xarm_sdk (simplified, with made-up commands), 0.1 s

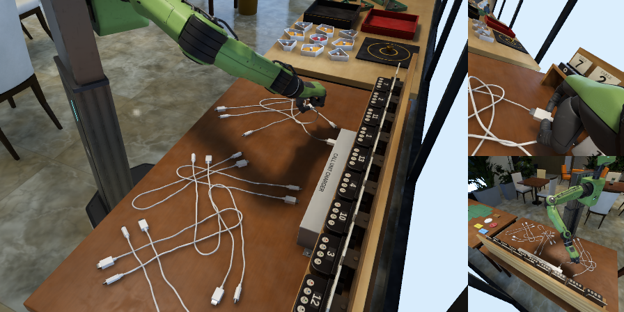R 473 -507 876, 30 1 -95, 94 -18 29, 5, tips 17 32 107, 18 61 108, 6 45 63, -10 43 55. Base. Camera -290 -1210 1536, 41 63 -65, 84 -54 1
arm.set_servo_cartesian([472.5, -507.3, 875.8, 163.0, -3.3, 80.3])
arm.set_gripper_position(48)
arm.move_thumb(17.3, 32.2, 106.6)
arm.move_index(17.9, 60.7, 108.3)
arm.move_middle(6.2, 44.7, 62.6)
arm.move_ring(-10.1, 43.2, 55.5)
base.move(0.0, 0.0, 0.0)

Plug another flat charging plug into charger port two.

arm.set_servo_cartesian([468.5, -520.7, 868.8, 161.4, -4.9, 70.9])
arm.set_gripper_position(0)
arm.move_thumb(18.3, 48.1, 98.5)
arm.move_index(21.8, 43.0, 97.1)
arm.move_middle(6.2, 44.7, 62.5)
arm.move_ring(-10.1, 43.2, 55.4)
